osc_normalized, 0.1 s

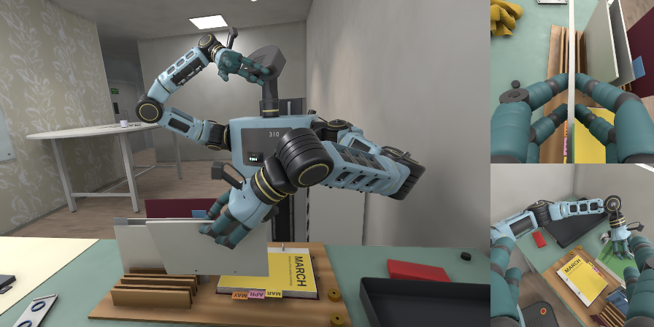R 257 2 523, 42 76 -49, 90 -44 9, 112, tips 19 -66 131, 19 66 131, -19 66 131, -19 -66 131. L 570 61 213, 5 -75 -66, -91 -31 28, 0, tips 19 7 130, 19 -8 130, -19 -7 130, -19 7 130. Base. Camera 896 298 438, -87 -43 -24, -43 90 -6

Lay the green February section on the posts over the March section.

[0.000, 0.000, 0.000, 0.000, 0.000, 0.000, -1.00, 0.000, 0.000, 0.000, 0.000, 0.000, 0.000, 0.000, 0.000, 0.000, 0.000, 0.000, 0.000, -0.048, 0.104, -0.031, -0.032, 0.118, -0.002, 1.00, 0.000, 0.000, 0.000, 0.000, 0.000, 0.000, 0.000, 0.000, 0.000, 0.000, 0.000, 0.000, 0.000, 0.000, 0.000]
